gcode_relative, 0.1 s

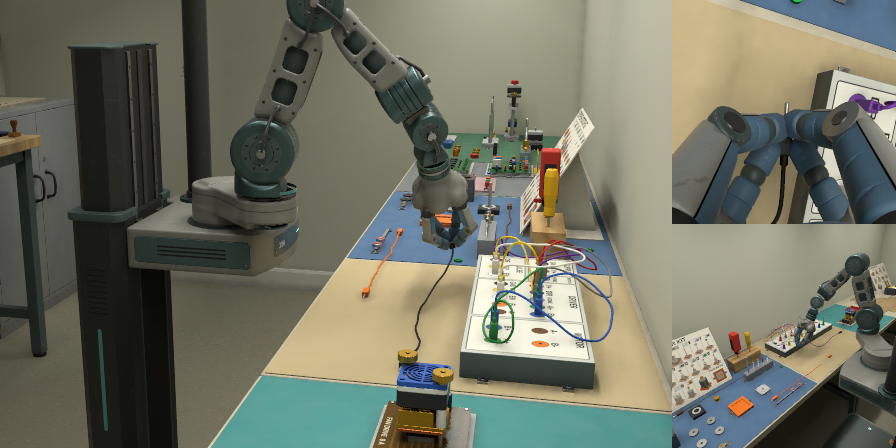R 489 71 93, 16 43 -89, 87 -48 -7, 6, tips 0 -7 157, 11 0 158, 0 18 155, -17 0 155. Base. Camera 617 -1551 525, -21 95 -24, 98 22 1

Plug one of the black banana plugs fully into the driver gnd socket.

G91 G1 X0.2 Y-7.9 Z2.0 A-1.7 B-2.4 C2.9 S0.4
